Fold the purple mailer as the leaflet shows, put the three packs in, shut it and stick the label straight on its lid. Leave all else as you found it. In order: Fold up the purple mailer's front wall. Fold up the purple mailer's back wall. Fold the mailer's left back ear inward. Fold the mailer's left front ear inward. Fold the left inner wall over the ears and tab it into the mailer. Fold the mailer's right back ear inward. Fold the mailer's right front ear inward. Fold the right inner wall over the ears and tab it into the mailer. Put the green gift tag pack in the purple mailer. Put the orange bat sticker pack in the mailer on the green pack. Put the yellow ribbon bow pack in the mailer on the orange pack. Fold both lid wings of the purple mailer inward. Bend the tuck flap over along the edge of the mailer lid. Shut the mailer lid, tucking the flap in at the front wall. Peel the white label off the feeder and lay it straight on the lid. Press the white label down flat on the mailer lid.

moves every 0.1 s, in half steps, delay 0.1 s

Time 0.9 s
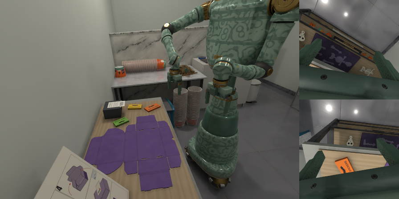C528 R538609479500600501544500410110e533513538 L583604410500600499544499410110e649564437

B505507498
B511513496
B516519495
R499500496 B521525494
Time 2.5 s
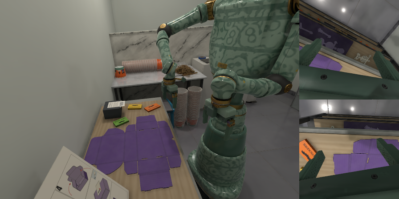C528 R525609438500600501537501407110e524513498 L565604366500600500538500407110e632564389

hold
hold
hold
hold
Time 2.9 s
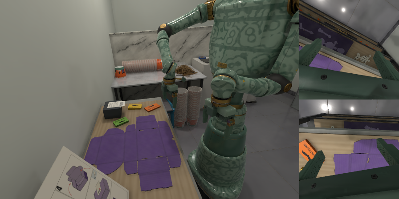C528 R525609439500600501537500407110e524513498 L565604367500600499538499408110e632564389

L499498501
L494496503500502503500
L483494503498502507500
L473490501498504510500e494498497
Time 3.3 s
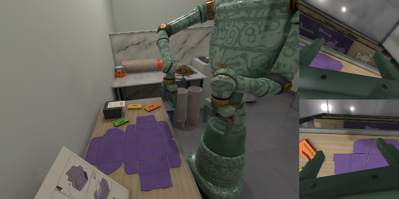C528 R525609439500600501537500407110e524513498 L563603367498600499537500407110e632564389

L463486502497506514500e489498500
L452480505495508518500e489498497
L442474506494510523500e486498494
L433468506492512527500e485498493
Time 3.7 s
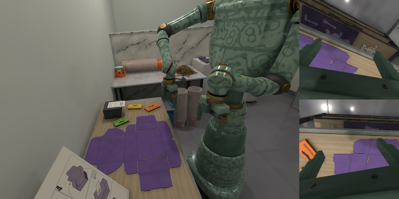C528 R525609439500600501537500407110e524513498 L553599368486599496532501405110e629563388

L425462506491514531500e483496491
L416452506488516537500e482496490
L407440507484520541500e480494488
L401428510481522544500e478494488
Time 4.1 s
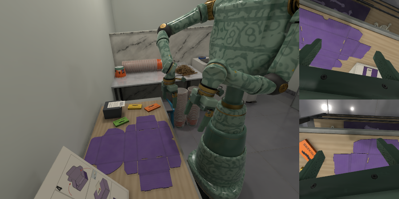C528 R525609439500600501537500407110e524513498 L535589369461592491520499402110e625562386

L397414511477526548500e476492487
L395400515472528552500e476492487
L396384519466528557500e475490485
L401366527462530562500e473490484
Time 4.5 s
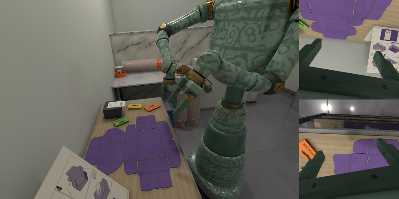C528 R525609439500600501537500407110e524513498 L513569372429569486503483401110e619560384

L407350537456532564500e473488484
L420336547451532567500e471486484
L437324556442532570500e472486480
L455322554429528571500e472484468
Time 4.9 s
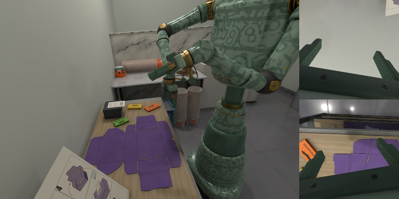C528 R525609439500600501537500407110e524513498 L496535382403524489497448414110e612557380

L472330543415524571500e473478451
L489344541401518568500e476472437
L508360551391516569500e477466430
L524384568389516569500
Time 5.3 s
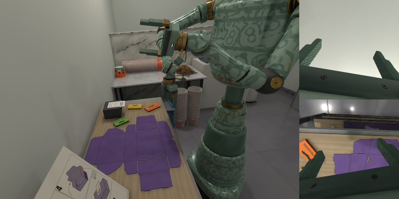C528 R525609439500600501537500407110e524513498 L493502392404472506524409466110e606551369

L540412584387516570500
L549444594386518569500
L558482594386520566500
L564520586386524563500
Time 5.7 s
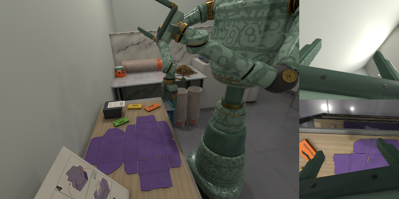C528 R525609439500600501537500407110e524513498 L502490411428453551566432531110e603543355

L564554572390528559500
L561576563393532553500
L554586559400538546500e472436457
L547594549403542538500e461436477
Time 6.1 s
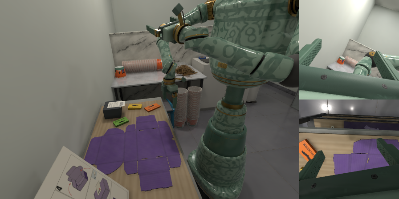C528 R525609439500600501537500407110e524513498 L515504425457486589590496542110e600531344

L536602526405542528500e458434485
L527602496408538520500e459430487
L518598466412532513500e463432491
L509588441415526507500e468432492
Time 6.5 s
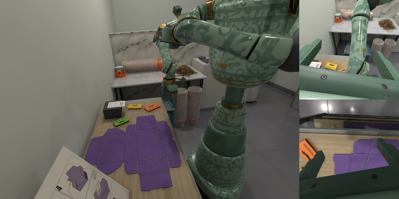C528 R525609439500600501537500407110e524513498 L521525426481543588596529507110e592518341

L504572421419520503500e472434494
L500556408425516500500e476438495
L497538402431510497500e480442497
L499522401436504495500e486448497
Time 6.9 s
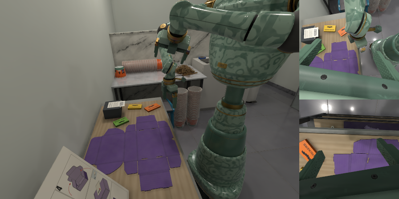C528 R525609439500600501537500407110e524513498 L521538407489583555595526480110e587505340

L497508405444500493500e486450500
L497500411451498492500e487450501
L500492422458496494500e490456501
L501486432463494494500e497466500
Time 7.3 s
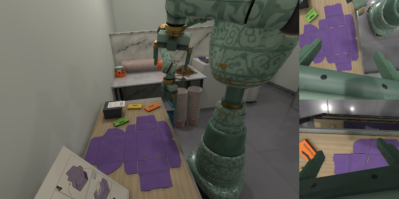C528 R525609439500600501537500407110e524513498 L520538388493597522596512474110e585496339

L502486442469494497500e497474500
L502486453476496495500e494476503
L502488465482496495500e499482501
L500490477487496498500e499488501
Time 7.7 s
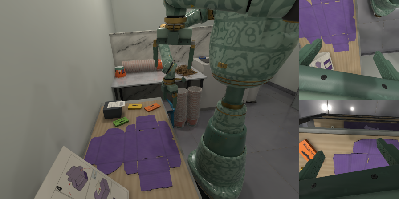C528 R525609439500600501537500407110e524513498 L520535377496600503597505476110e584491340

L502494490
L503498497
hold
hold
hold
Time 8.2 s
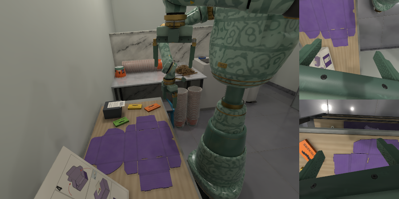C528 R525609439500600501537500407110e524513498 L520534376496600500597504477110e585490340

hold
hold
L501498501
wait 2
R497492497
R478456480497496508500
R458418460493490515500
R450398451491488520500 L501498501500498500500
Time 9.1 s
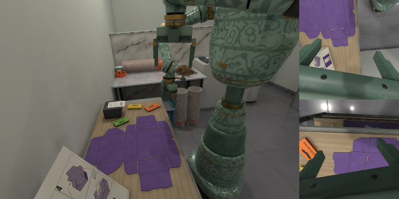C528 R521603436496600499539500408110e523507497 L520534376496600500597504477110e584490340

R449396450490488521500 L501496501
R447394451491488522500 L501494501500498500500
R446394450491488522500 L501494501500498500500
R447396448490488521500 L501496501500498500500
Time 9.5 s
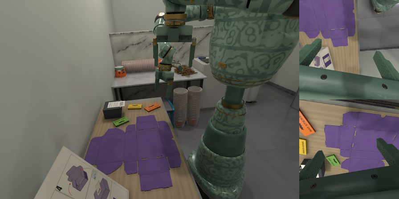C528 R510581425481598491547501412110e520493495 L520534376496600500598504478110e584489340

R447396448490486521500 L501496501499498501500
R447394448491486522500 L501494501499498501500
R447392448490488524500 L501494501500498500500
R449394450490488524500e504456490 L500496500500496500500
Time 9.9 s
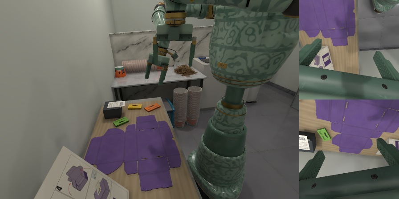C528 R499559414468593482556503417110e521481492 L520533377496600500598504480110e584489340

R449394450490486524500e506460489 L500496500
R449394450490486524500e507462487 L501494501500498500500
R451400452490488521500
R469434468493492513500
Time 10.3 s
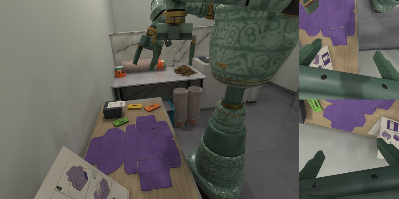C528 R487537403455584471563507422110e522473489 L520532377496600500598504482110e584488340

hold
R500498500499500501500
hold
hold
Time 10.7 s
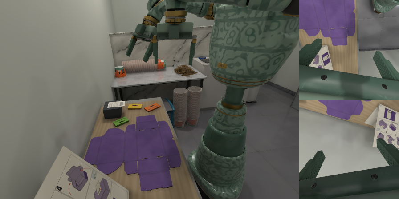C528 R485531400452582468564508424110e522472488 L520532377496600500598504482110e584489340

hold
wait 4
R503500500
R503506500 L501504501
R501512501e500508500 L501512501e500502497
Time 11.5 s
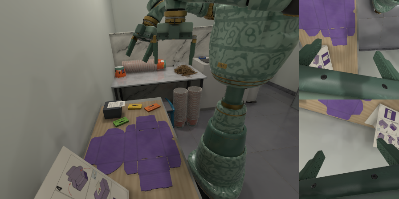C528 R485531400452582468564507424110e522472488 L520532377496600500598504482110e584489340

R501520501e500514500 L500520500e501504496
R500526500e499522499 L501526499e500512494
R500530500e499526499 L500530500e501520496
R503540500e497534497 L503540500e499528496
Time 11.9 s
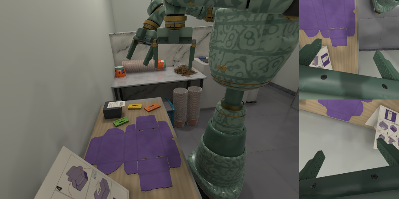C528 R485536401452582468564507424110e522477488 L520537377496600500598504482110e584491339

R500544500e496538499 L500544500500498500500e499532496
R500550500e496540499 L500548500e499536496
R500544500e496536499 L500544500e499534496
R501534501e496530499 L501534501e499530496
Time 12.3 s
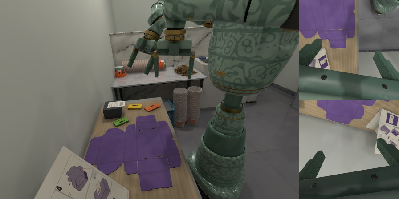C528 R485546400452582468564507424110e521485488 L520547376496600500598504483110e584499338

R501528501e497528500 L501528501e499526496
R501536501e496534499 L500536500e497532494
R501546501e493542498 L500546500e494538494
R500546500e493542498 L500544500e496540493
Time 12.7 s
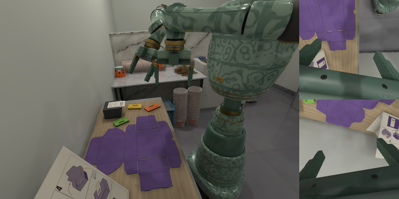C528 R485554401452582468564508424110e520492488 L520555377496600500598504483110e583505337

R500546500e493542498 L500546500e496542493
R503544500e493544498 L503546500e496544493
R501542501e492542500 L503542500e496540493
R500538500e493536498 L500538500e494536494
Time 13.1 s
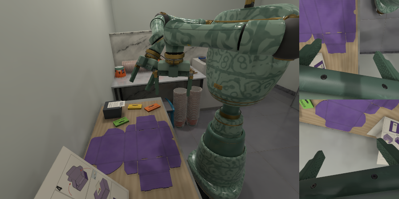C528 R485564400452582468564508424110e518501488 L520565376496600500598504483110e582514335

R500538500e493536498 L500538500e494536494
R500540500e493536498 L501538501501500499500e494536494
R501536501e492534500 L501536501e494534494
R501536501e492534500 L501536501e494534494
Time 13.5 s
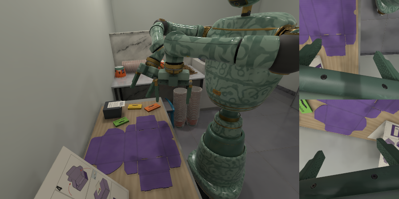C528 R484573400452582468564508424110e517508488 L520573377496600500598504483110e581522334

R500534500e493534498 L500534500e496534493
R500534500e493532498 L501532499e494532494
R501528501501500499500e493528498 L501528499e494528494
R501532501e493530498 L501532501e493530493
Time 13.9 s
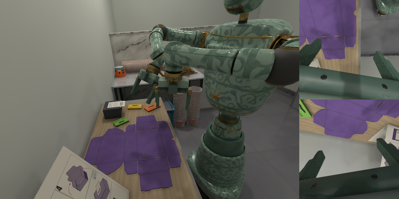C528 R484580400452582468564508424110e515515487 L520581376496600500598504483110e580529333

R501540501e490538498 L501542501e492538491
R500544500e489542500 L500544500e492544491
R500540500e489538500 L500540500e492540491
R501540499e487538498 L501540501e492540491
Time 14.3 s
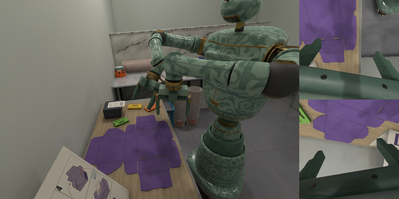C528 R484589400453582469564507424110e513523487 L520589376496600500598504482110e579537331

R503542500e487540498 L503542500e492540491
R500540500e487536498 L500540500e492538491
R500540500e487536498 L500540500e492538491
R501536501e487536498 L501536501e492538491
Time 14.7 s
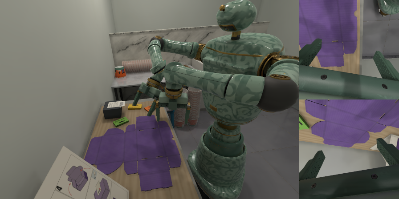C528 R484597400453582469564508424110e510531487 L520598376496600500598504483110e577545329

R501532501e489532500 L500532500e492536491
R501536501e487534498 L503536500e492536491
R500538500e487536498 L503538500e490536490
R500540500e486538497 L500540500e489540491
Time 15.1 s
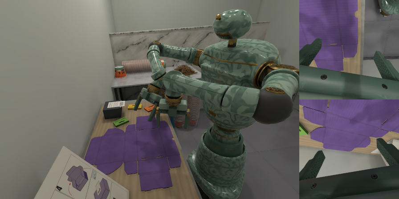C528 R484605400453582469564508424110e507539487 L520606376496600500598504483110e575553327

R501540501e486536497 L500540500e489540491
R501538501e487534498 L501536501e489538491
R503536500e486536497 L504536501e489538491
R501536499e486536497 L503536500e489536491
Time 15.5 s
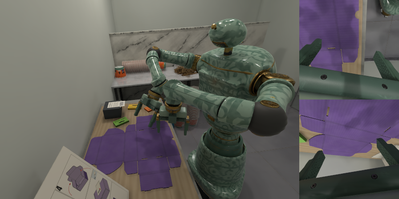C528 R484614401453582468564508424110e504546486 L520614377496600500598504482110e573561325

R500538500e486536497 L500538500e489536491
R501536501e486534497 L500536500e489536491
R501534501e486532497 L501534501e489534491
R501532501e486530497 L503534500e487534490
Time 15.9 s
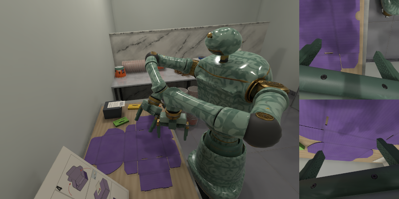C528 R485622400453582469564508424110e501553486 L520622376496600500598504483110e571569323

R503528500e486532500 L503530500e487534490
R501522501e489526500 L501522501e489528491
R501514501499500501500e493514498 L501514501e493516496
Re497508497
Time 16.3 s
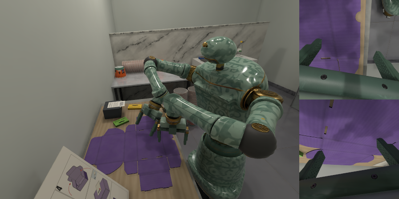C528 R484628401453582468564507424110e499559486 L520628377496600500598504482110e569575321

L503502500499500501500
hold
hold
R493480481497496486462
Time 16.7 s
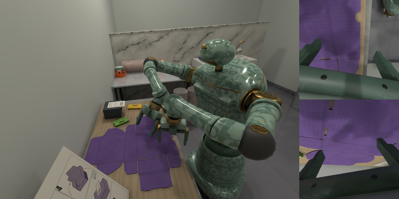C528 R485628401452582468564507424110e499559486 L520629376495600500598505482110e569575321

R485458462495492472460 L499494496500498500493
R484452457492492466460 L481464474500490500500
R489458460491492467460 L465430456500480500491
R492476469491492470460 L472418466501474501500
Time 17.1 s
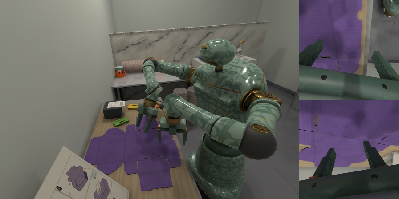C528 R482620393470588463567492427044e498561485 L518624373495600500599504487096e570570320

R493502476493494473470 L489432491501472501494
R495546486496496482500 L502470523500474500500
R497576491497498491500 L508514543500478500500
R499560499 L504564538500486500500
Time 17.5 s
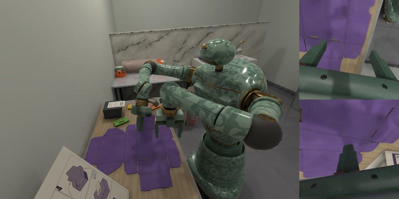C528 R481624389487590458568477430000e496569483 L516613373495600500600505507090e568567323

R501522501 L497590523
L498564510500498500500
L501524504
hold
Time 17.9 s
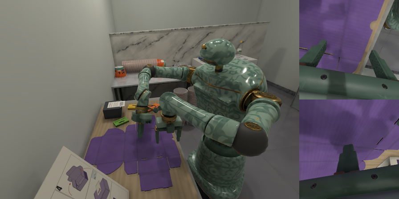C528 R480630389487590458568477430000e496571483 L515627377495600499599505512090e566574323

hold
hold
hold
R504516507 L503520503
R508532511 L506540506
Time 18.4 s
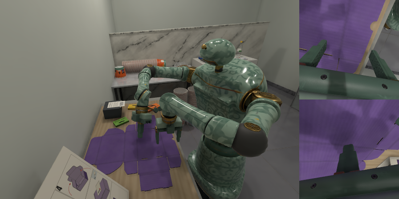C528 R481630389487590458568477430000e496571484 L515627377495600499599505512090e566575323

R507536513 L506544506
R506528509 L504536504
R506522506 L503526503
R506520503 L503518503
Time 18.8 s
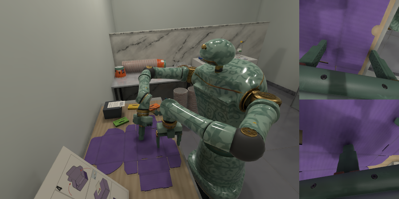C528 R481636391487590457568477430000e495574486 L516636378495600499599505512090e565580323

R506522503 L501512501
R504522501501502496500
hold
hold
